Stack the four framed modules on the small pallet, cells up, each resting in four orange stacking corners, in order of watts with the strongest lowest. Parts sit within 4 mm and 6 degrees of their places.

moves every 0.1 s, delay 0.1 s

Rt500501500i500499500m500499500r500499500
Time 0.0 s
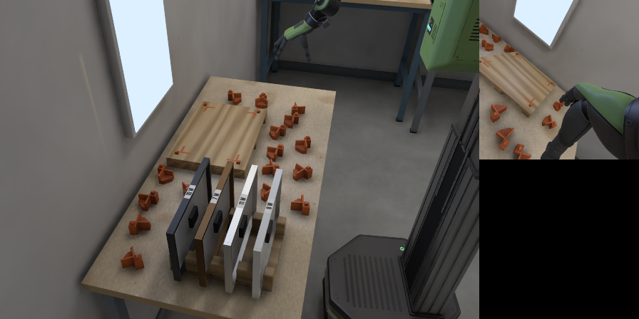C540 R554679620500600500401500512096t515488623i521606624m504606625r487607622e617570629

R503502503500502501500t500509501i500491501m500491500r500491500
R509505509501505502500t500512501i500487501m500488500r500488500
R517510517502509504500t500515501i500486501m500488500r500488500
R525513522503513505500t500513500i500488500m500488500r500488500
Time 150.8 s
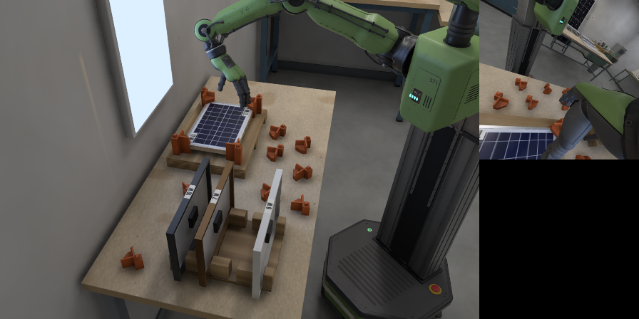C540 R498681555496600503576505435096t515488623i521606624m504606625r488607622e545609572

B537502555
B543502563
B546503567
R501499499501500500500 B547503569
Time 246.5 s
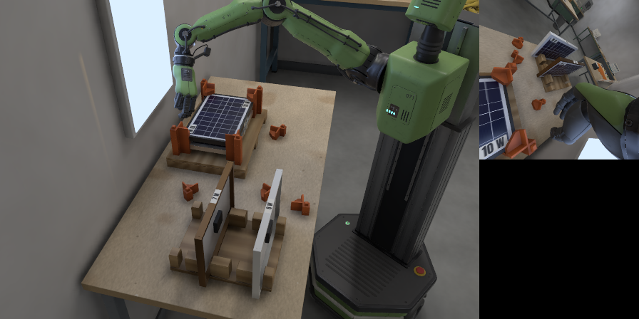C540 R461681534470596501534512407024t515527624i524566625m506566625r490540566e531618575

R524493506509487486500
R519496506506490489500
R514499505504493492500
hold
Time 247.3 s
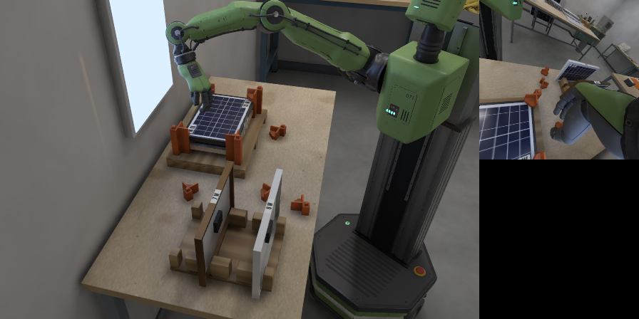C540 R473678537493599512557514419024t515527624i524566625m506566625r490540566e528620566

Rt500496501i500506502m500502501r500500501
Rt500484502i499518503m500512502r500498513
Rt500471501i498531501m499524502r498510539
Rt500467498i497530498m498528501r497547553
Rt501476497i498521496m498528498r496564540
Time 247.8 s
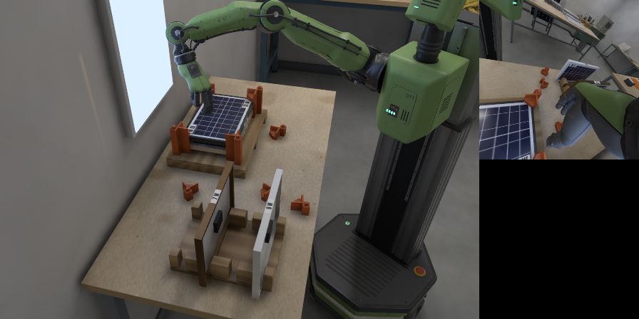C540 R473678537493599512557514419067t515506626i523592628m506584628r489542595e528620566

Rr499548516
Rr501526500
Rr501511498
hold
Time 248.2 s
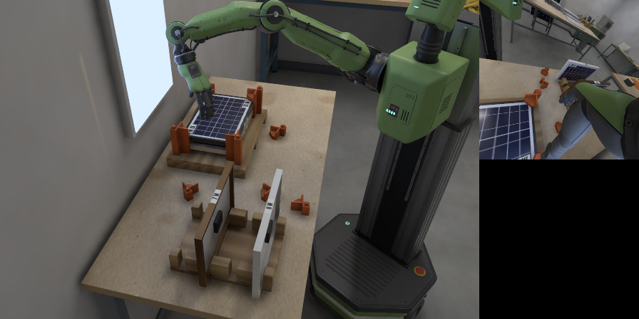C540 R473678537493599512557514419096t515488623i521604625m504606625r487602623e528620566

B499500502
B498500510
B497500522
B495500535
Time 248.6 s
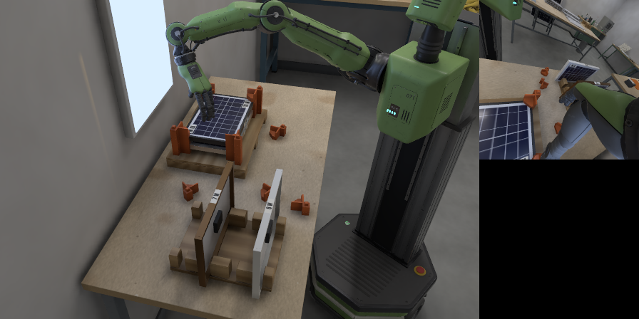C540 R474678535492599511559514420096t515488623i521604625m504606625r487607622e528620565

R500500497 B493500547
B491500558
R501499499 B490499566
R501499499 B489499573
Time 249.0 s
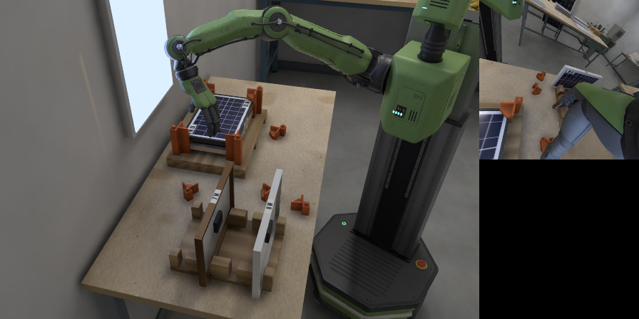C540 R479678512491599510569514429096t515488623i521604625m504606625r487607622e528620552

B488499578
B488499580
B488499581
B488499579
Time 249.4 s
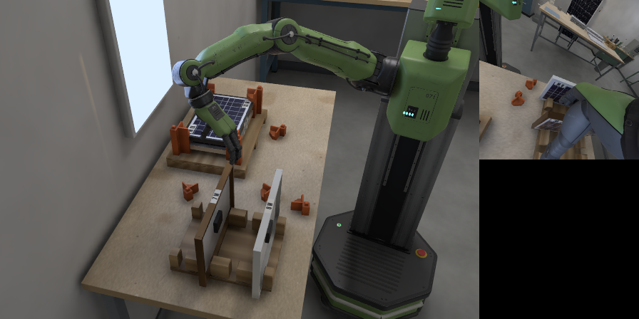C540 R493678479489599508583514446096t515488623i521604625m504606625r487607622e532620530

B488499575
B489499568
B490499559
B492500549
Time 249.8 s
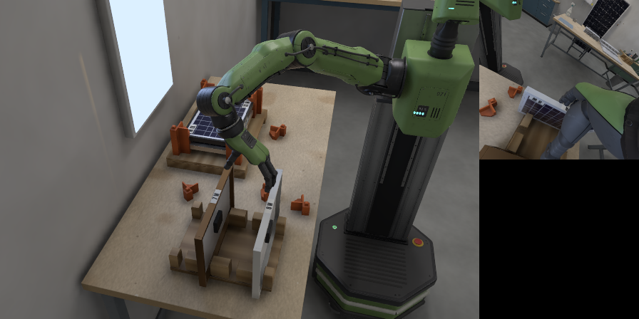C540 R512678452487599506593514465096t515488623i521604625m504606625r487607622e540620509

B494500538
R499500500 B496500525
R499500501 B498500511
R498500502
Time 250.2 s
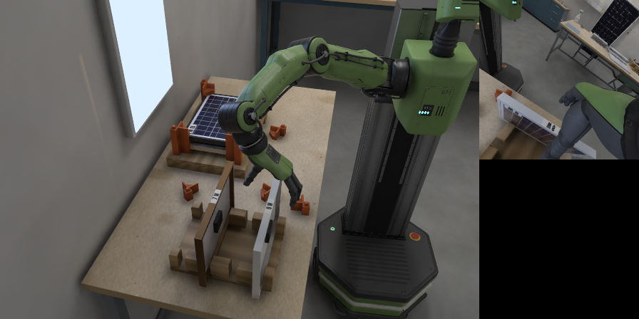C540 R523678440486599504596514475096t515488623i521604625m504606625r487607622e546620498

hold
hold
hold
hold
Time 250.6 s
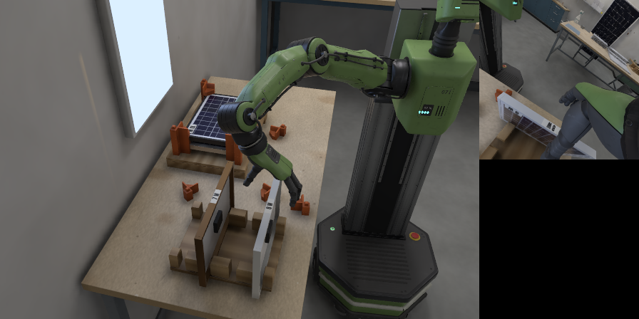C540 R522678441487599504596514475096t515488623i521604625m504606625r487607622e546620498

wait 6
R501500500
hold
Rt500508501i500497500m500497500r500497500
R500502499t500516501i500489500m500488500r500488500
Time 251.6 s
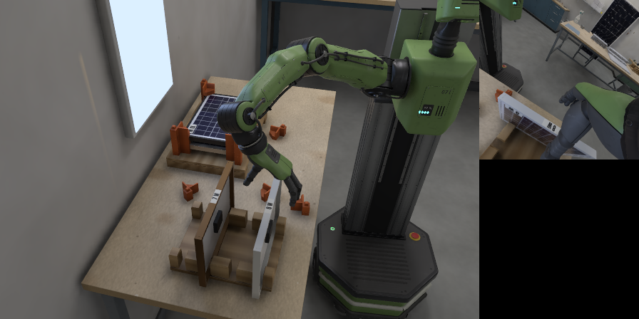C540 R522678441487599504596514474096t515488623i521604625m504606625r487607622e546620498

R501504498500500501500t499515501i500490500m500488500
R501506497t499512500i500492499m500488500r500489500
R501506498t500513500i500491499m500488500r500488500
R501506498t500514500i500489500m500488500r500488500
